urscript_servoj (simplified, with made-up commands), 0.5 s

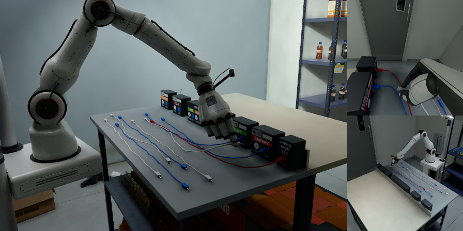R joints 20 27 101 -68 66 130, 582 -358 89, 32 -21 -92, -63 -77 -4, 0, tips 21 52 177, 23 81 179, 9 64 89, -14 61 80, -31 59 73. Torso joints 527. Base. Camera -206 -1062 492, 57 77 -28, 80 -61 -4
servoj([0.3536, 0.4771, 1.7680, -1.1897, 1.1508, 2.2687])
rq_move(255)
set_thumb([0.021, 0.052, 0.177])
set_index([0.023, 0.081, 0.179])
set_middle([0.009, 0.064, 0.089])
set_ring([-0.014, 0.061, 0.080])
set_little([-0.031, 0.059, 0.073])
set_torso([0.527])
set_base([0.000, 0.000, 0.0000])

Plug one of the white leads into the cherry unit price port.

servoj([0.3865, 0.4781, 1.8293, -1.2369, 0.8159, 2.2116])
set_thumb([0.023, 0.065, 0.173])
set_index([0.025, 0.070, 0.175])
set_middle([0.009, 0.063, 0.089])
set_ring([-0.014, 0.062, 0.080])
set_little([-0.030, 0.059, 0.073])
